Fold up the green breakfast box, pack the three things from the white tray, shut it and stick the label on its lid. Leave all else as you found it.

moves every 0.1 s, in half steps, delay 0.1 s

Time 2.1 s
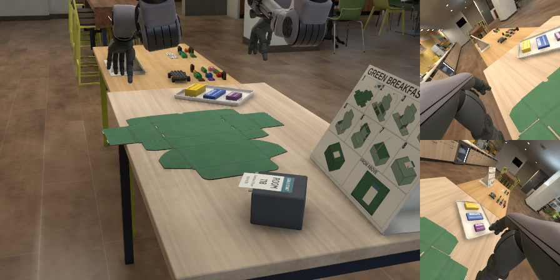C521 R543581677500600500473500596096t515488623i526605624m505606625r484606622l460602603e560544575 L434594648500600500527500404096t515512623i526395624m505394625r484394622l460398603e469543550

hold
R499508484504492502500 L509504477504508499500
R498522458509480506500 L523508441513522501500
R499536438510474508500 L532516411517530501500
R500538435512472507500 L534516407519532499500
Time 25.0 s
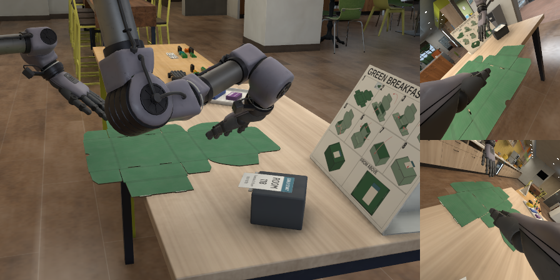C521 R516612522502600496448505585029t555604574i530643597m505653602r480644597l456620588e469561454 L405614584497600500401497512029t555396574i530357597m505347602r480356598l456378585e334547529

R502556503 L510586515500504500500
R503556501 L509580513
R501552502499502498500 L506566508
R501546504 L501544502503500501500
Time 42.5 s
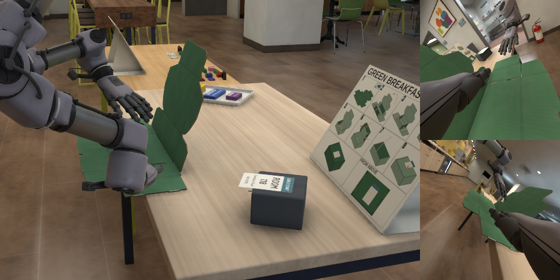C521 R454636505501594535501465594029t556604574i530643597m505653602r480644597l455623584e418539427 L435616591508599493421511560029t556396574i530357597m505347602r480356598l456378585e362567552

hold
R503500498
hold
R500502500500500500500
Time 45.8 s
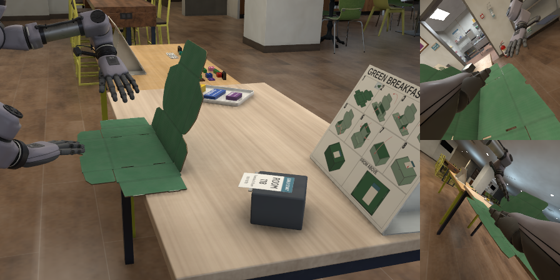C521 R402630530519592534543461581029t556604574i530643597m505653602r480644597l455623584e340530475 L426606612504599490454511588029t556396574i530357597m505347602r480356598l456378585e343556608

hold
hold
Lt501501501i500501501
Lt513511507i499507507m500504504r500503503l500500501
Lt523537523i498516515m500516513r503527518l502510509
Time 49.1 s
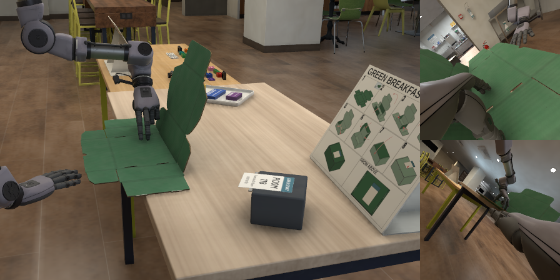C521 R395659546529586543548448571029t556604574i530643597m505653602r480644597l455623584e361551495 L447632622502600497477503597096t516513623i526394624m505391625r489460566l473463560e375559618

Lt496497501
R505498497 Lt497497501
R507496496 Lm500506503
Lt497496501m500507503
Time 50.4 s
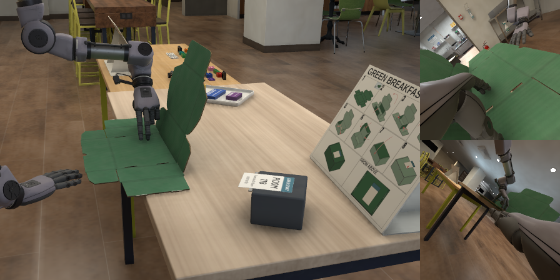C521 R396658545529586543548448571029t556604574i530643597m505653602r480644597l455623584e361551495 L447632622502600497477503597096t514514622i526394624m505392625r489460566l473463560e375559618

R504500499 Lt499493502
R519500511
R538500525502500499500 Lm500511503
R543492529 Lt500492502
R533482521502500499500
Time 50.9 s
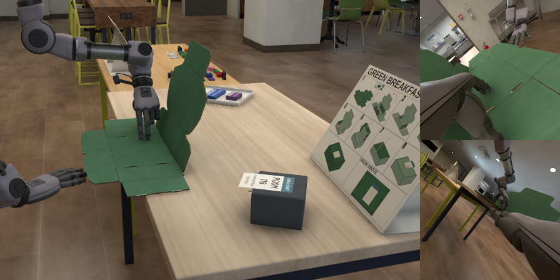C521 R400658548529585543548448571029t556604574i530643597m505653602r480644597l455623584e362552497 L447632622502600497477503597096t514514622i526394624m505392625r489460566l473463560e375559618

R517464511 Lt499492502m500512503
R507444503498500501500r500499501
R510432501495500503500 Lm500512504
R521430503494500502500
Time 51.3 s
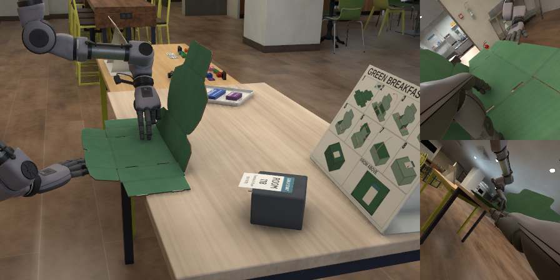C521 R405651552528585543548448571029t556604574i530643597m505653602r480642600l455623584e354548496 L448632622502600498476503597096t515513623i526394624m505393625r489460566l473463560e375559618

R536436507496500501500l500499500 Lm500512504
R547444512496500501500r500503497
R553458522r500505496 L493522500506500506500
R557472532m500502498r499507493l499503496
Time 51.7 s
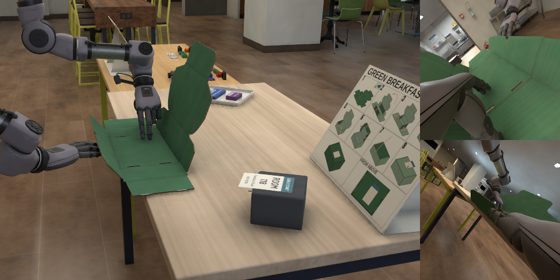C521 R411638552525588539550453573029t556604574i530643597m505652603r481638604l456620588e344542497 L449632622503600497475503597096t515511623i526394624m505393626r489460566l473463560e375559618

R553486539499500498500r499507493l499502497 Lm500513502
R544498540r499507491 Lm500513502
R544508519498500501500r499507491 Lt499495501
R549512491495500503500r499507491 Lt499496500
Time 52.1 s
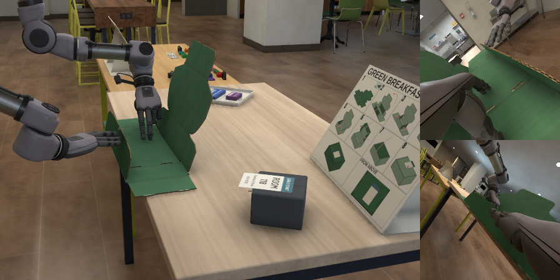C521 R421635559526589539550453573030t556604574i530643597m505654601r480642601l456620588e346545505 L449632622502600497475503597096t515511623i526394624m505393626r489460566l473463560e376559618

R543514481r499506492
R531516492495500503500r500504494 Lt498496500
R522516500 Lm500514502
R517516503r500502496 Lt498496501
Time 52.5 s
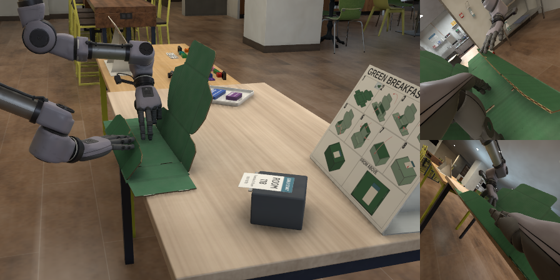C521 R430637558525590536550456575030t556604574i530643597m505654601r480648594l456620588e352548505 L449632622502600498475503597096t515511623i526394624m505392625r489460566l473463560e376559618

Rr500502497
R506508501
R503506501498500504500m500499501r500501498l499502497 Lm500514502
Rr500500498l499502496
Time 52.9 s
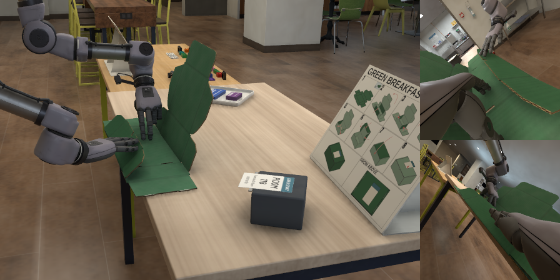C521 R432638558525590536550456575030t556604574i530643597m505654601r479649593l456620588e354550505 L449632622502600498475503597096t515512622i526394624m505393625r489460566l473463560e376559618

Rr500500498
Rr500499499l499503495 Lm500514503
Rr500500498l499503495
Rr500500498l499502495 Lt498496501
Rl499503495
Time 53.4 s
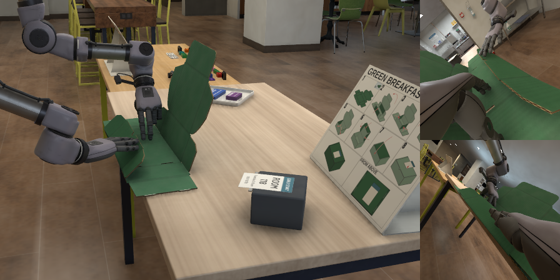C521 R432638558525590536549456575029t556604574i530643597m505653602r479648593l456622586e354550506 L449632622502600498475503597096t515512623i526394624m505393625r489460566l473463560e376559618

Rr500501497l500502496
Rr500500498l500499501
R500506500r500498501l500498503
hold
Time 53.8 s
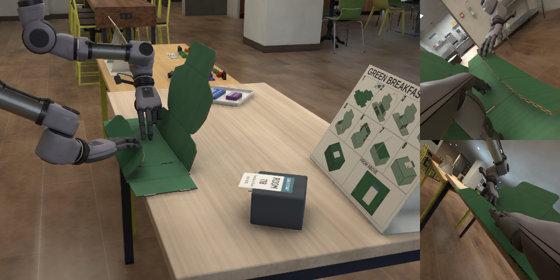C521 R432638558525590536549456575030t556604574i530643597m505654601r479649589l455623583e354550506 L449632622502600498475503597096t515512623i526394624m505393625r489460566l473463560e376559618

Rr500497503l500499502 Lm500515503
Rm500498502r500497504
Rr500497505
Rr500497505l500499502
Rm500498502r501497505
Rr501496506l500499500
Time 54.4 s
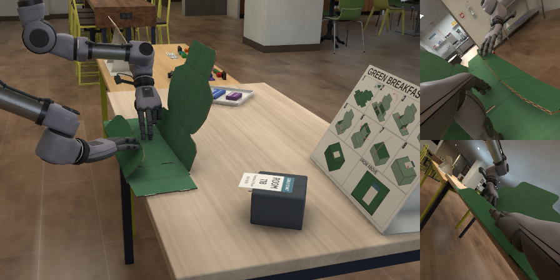C521 R432638558525590536549456575029t556604574i530643597m505653602r479648592l456623585e354550506 L449632622502600497475503597096t515512623i526394624m505393625r489460566l473463560e376559618

Rm500498503
Rr501496506l500499501
Rm500499502l500500499
Rm500499501r501496506
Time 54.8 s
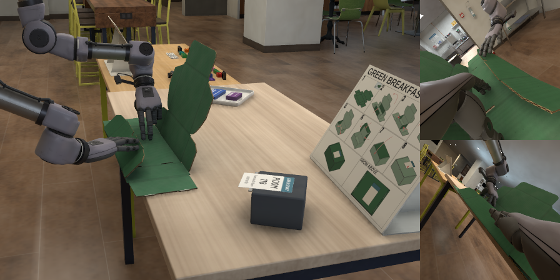C521 R432638558525590536549456575029t556604574i530643597m505653603r480647593l456621587e354550505 L449632622502600497475503597096t515512623i526394624m505393625r489460566l473463560e376559618

Rm500500501
Rr501494507l500501498 Lm500515503
Rm500500499r501493508l500501497
Rm500499501r501493508l500502497
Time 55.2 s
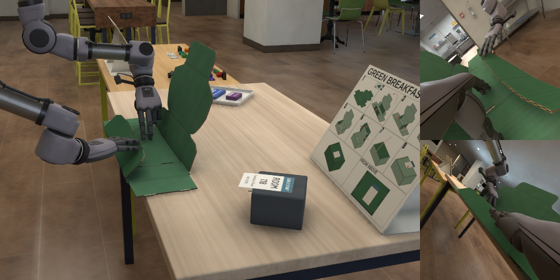C521 R432638558526590536549456575029t556604574i530643597m505653603r480647595l456620588e354550505 L449632622502600497475503597096t515512623i526394624m505393625r489460566l473463560e376559618

Rm500500499r501493509l500502496
Rr501492509l499502495
Rm500501499r501494507l499503494
Rr501493508l499503496
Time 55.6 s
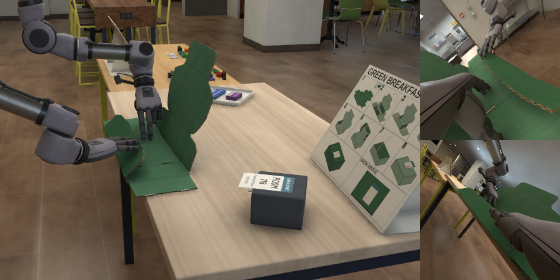C521 R432638558526590536549456575029t556604574i530643597m505652603r480647596l456621587e354550505 L449632622502600497475503597096t515512623i526394624m505394625r489460566l473463560e376559618

Rr501494507l500500501
hold
hold
Rr501493508
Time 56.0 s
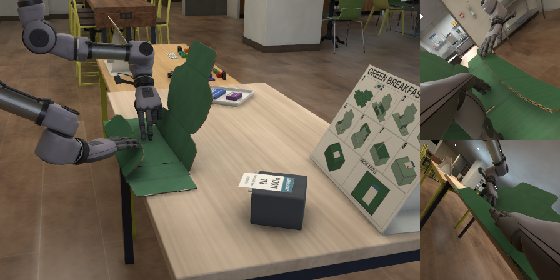C521 R432638558526590536549456575029t556604574i530643597m505653602r480647595l456623585e354550505 L449632622502600497475503597096t515512623i526394624m505394625r489460566l473463560e376559618

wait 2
Rr501492508
hold
Rr501492508
Rr501490510
hold
Rr501490510
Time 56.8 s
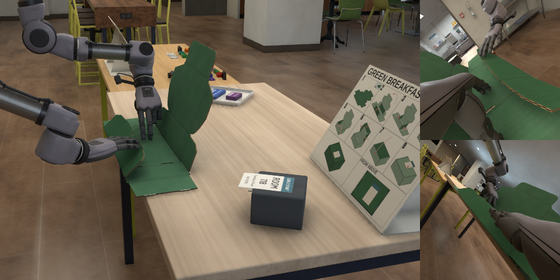C521 R433638558526590536549456575029t556604574i530643597m505653602r480646596l456622585e354550505 L449632622502600497475503597096t515512623i526394624m505393625r489460566l473463560e376559618

Rr501490510
Rr501489510
Rr501489510
R497514499r501489511
R497518499
R499522498
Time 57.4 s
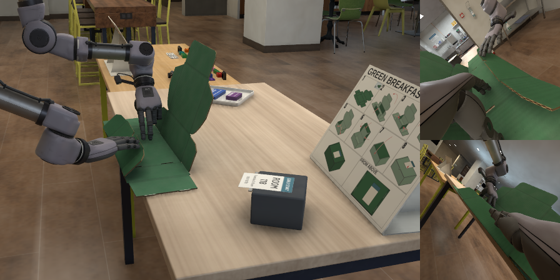C521 R433638558526589537549455575029t556604574i530643597m505653602r480645596l456622585e354550505 L449632622502600497475503597096t515512623i526394624m505393625r489460566l473463560e376559618

R499522498
R497520499r501489512
R497518499 Lt499496500
Rr502487513
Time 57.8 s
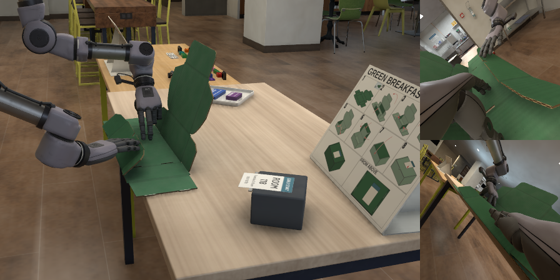C521 R433640558527589537549454575030t556604574i530643597m505654601r480647594l456622585e355550505 L449632622502600497475503597096t515512623i526394624m505393625r489460566l473463560e376559618

Rm500499501r502486515
Rr502485515 Lt499495501
Rm500499501r502485515 Lm500516503
hold
Rm500499501r502484516
hold
Rr502483516
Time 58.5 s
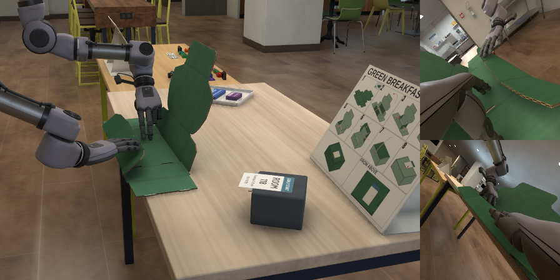C521 R433639558527589537548454574029t556604574i530643597m505653602r480647595l456622585e356550504 L449632622502600497475503597096t515512622i526394624m505393625r489460566l473463560e376559618

hold
hold
Rr502482516
hold
hold
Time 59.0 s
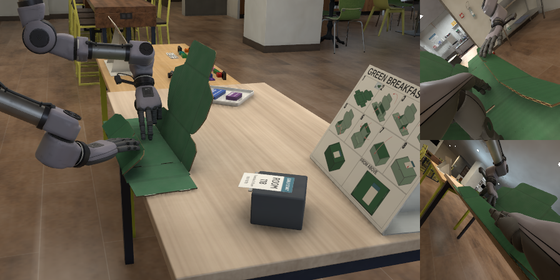C521 R433639558527589537548454574029t556604574i530643597m505653602r480645596l456622585e356550504 L449632622502600497475503597096t515511622i526394624m505393625r489460566l473463560e376559618

Lm500516502
Rr502482516
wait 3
Rr502482516
hold
Lm500516502
hold
Rr502482517
hold
Rr502481517 Lm500517503
Rr502482516
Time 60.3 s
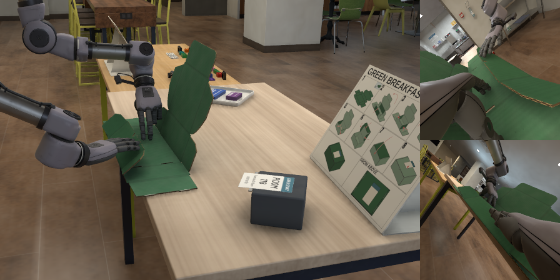C521 R433639558528589537548454574029t556604574i530643597m505653602r480645597l456622585e356550504 L449632622502600498475503597096t515512622i526394624m505393625r489460566l473463560e376559618

Rr502481516
R492510496r502482516
R478490486494496513500
R461480478496492512500
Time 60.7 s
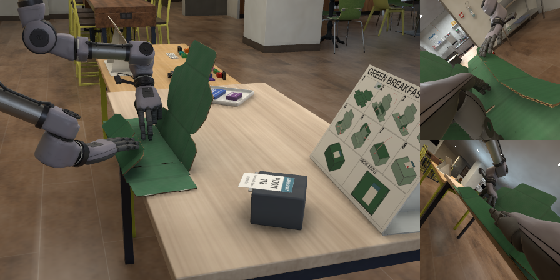C521 R432638558527589537548454575029t556604574i530643597m505653602r480641601l456622585e355550504 L449632622502600498475503597096t515511622i526394624m505393625r489460566l473463560e376559618

R443488476500496507500m500501500r501489508
R431502476504498502500
R424516476r500499500
R435518478m500500499r499509493
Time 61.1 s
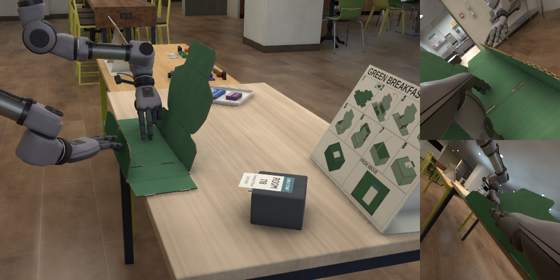C521 R420636553524589539547454576030t556604574i530643597m505654602r482627612l456622585e348545499 L449632622502600498475503597096t515511622i526394624m505393625r489460566l473463560e376559618

R463512488m500499500r498515488
Rr499513488
Rr499508492
hold
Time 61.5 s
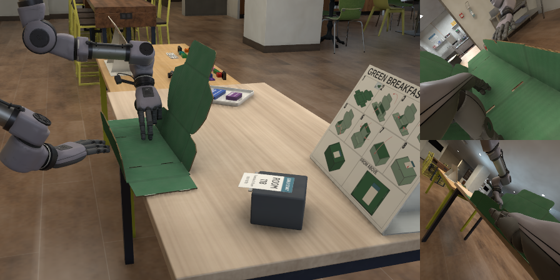C521 R414638551523589539547455576029t556604574i530643597m505653602r480642600l456622585e345543496 L449632622502600498475503597096t515511622i526394624m505394625r489460566l473463560e376559618

hold
hold
R494502502
R492502503
hold
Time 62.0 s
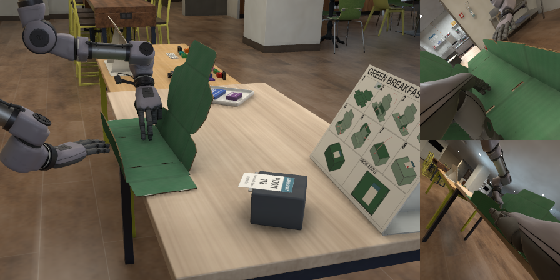C521 R414638551523589539547455576029t556604574i530643597m505653602r480644598l456622585e345543496 L449632622502600498475503597096t515511622i526394624m505394625r489460566l473463560e376559618

hold
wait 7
R501490480492494513500 L485516503506500506500
R507480460486488526500 L481512501507498507500
R511476452484486530500 L480506499509496506500
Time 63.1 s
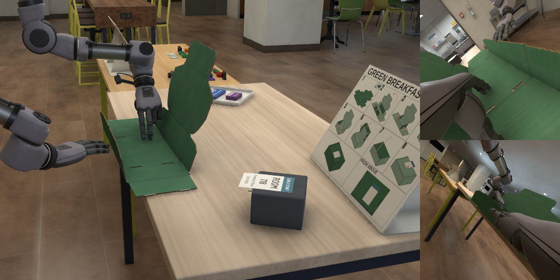C521 R413637550519591537547458578029t556604574i530643597m505653602r480644598l456622585e344543496 L449632622502600498475503597096t515510623i526394624m505393625r489460566l473463560e376559618

R511478452481486529500 L478504500509496506500t501501501m500514502
R513478451481488529500 L477502501506494506500t501503500m500511501
R512478453481488529500 L476502499506490506500t501504500m500508501
R511476452481486529500 L472504497505482504500t500503499m500503500
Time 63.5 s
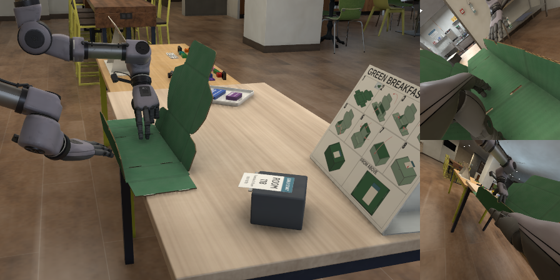C521 R415632538494596526545479587029t556604574i530643597m505653602r480644598l456622585e346543491 L446631621500600500471500596095t515509624i526394624m505403627r489460566l473463560e372559616

R512478453481486529500 L468504495501476502500m500499500
R512480453482486531500 L462506494498474501500m500496500
R512480453482486531500 L465506494498474501500m500495500
R513478451483486528500 L473510496499480503500m500494500
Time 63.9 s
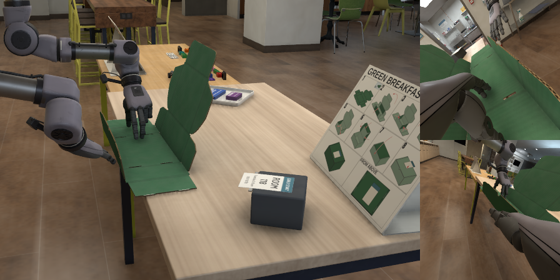C521 R417627527470595511538501593029t556604574i530643597m505653602r480644598l456622585e354545485 L440631621499600500456500590096t515512623i526394624m505403627r489460566l473463560e363559614

R512480453483488528500 L482514498501488502500m500495499
R516482458483488528500 L486518497501494502500m500495499
R520484465485488524500 L491522497m500495500
R537486487493492514500 L492526496
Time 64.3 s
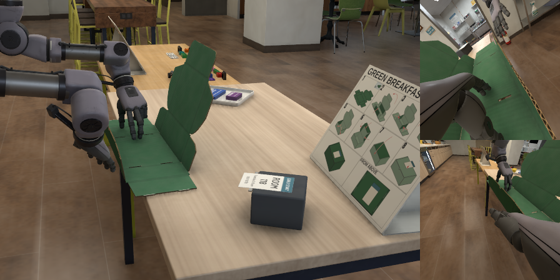C521 R419622517450586495526521594029t556604574i530643597m505653602r480644598l456622585e366548479 L437632621501600499447501585096t515512623i526394624m505397625r489460566l473463560e357559613

R553490508 L492530496m500495502
R557492520498500501500 Lm500494502
R553494522 L491530497m500493502
R555496521 Lm500492502
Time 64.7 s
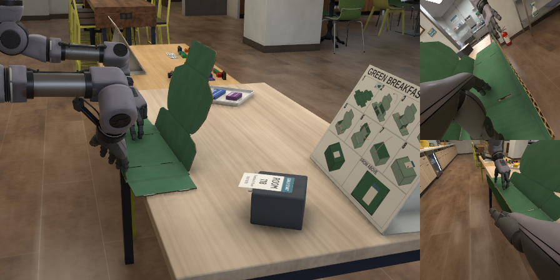C521 R429620517444583490521526594029t556604574i530643597m505653602r480644598l456622585e377553483 L438632620502600498447503585096t515513622i526394624m505397624r489460566l473463560e357559613

R557498517r500501499
R556502516 Lt500498500m500491502
R553506518m500500501r500502498 Lm500490502
R546512529r500500499 Lm500489502
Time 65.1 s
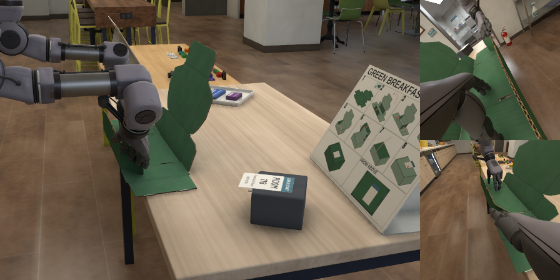C521 R441620522444582490521526594028t556604574i530643597m505651604r480644598l456622585e388557490 L437632620502600498447503585096t515513622i526394624m505397624r489460566l473463560e357559613

R536516539m500503497
R520514544m500503497 Lt499497500m500489501
R507510546m500503497 Lt499496501m500488501
R489504545i500502498m500501499
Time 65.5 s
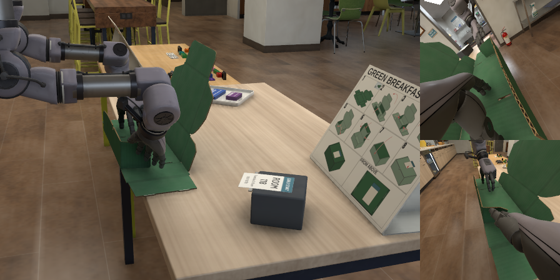C521 R449623530444582490521526594028t556604574i530642599m505653603r480644597l456622585e396559501 L437632621502600497447503585096t516512622i526394624m505396625r489460566l473463560e357559614

R473500542i500502498m500500499 Lm500488500
R460498534i500501498m500501499r500500501
R453500527i500502497m500500499 Lm500488499
R455502516i500501498m500499501 Lm500488499
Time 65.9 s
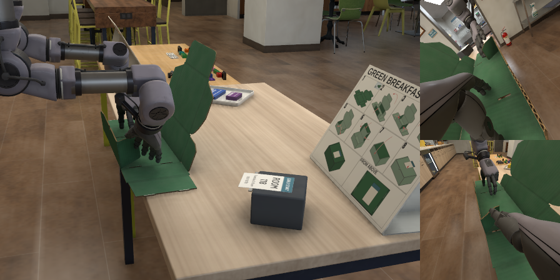C521 R444623540445583490522526594030t556604574i530644597m505654601r480645597l456622585e391559511 L437632621502600497447503585096t516511623i526394624m505395626r489460566l473463560e357559614

R463504506i500500499m500499501 Lm500487499
R478504500i500499501
Lm500487499
Ri500499502
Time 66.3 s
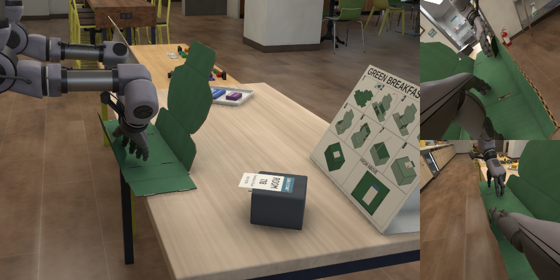C521 R436624544445583490522526594030t556604574i530644595m505654602r480645598l456622585e384559514 L437632621502600498447503585096t516510623i526394624m505395626r489460566l473463560e357559614

Ri500499501
Ri500499502 Lm500487498
R506498491 Lt498497500
R527496482
